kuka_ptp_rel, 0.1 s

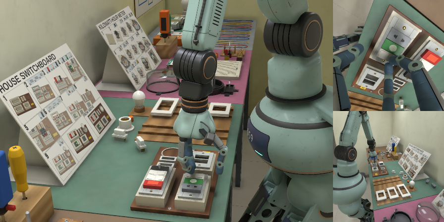R joints -31 23 130 -12 21 66, 306 191 76, 2 0 -100, 91 -41 1, 36, tips 0 -60 146, 8 5 146, -8 5 147. Torso joints 285. Base. Camera 548 1079 611, -18 -90 -39, -98 21 -3

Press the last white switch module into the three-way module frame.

PTP_REL {A1 -0.08, A2 0.41, A3 0.14, A4 -0.35, A5 -0.53, A6 0.45}
GRIP(36.9)
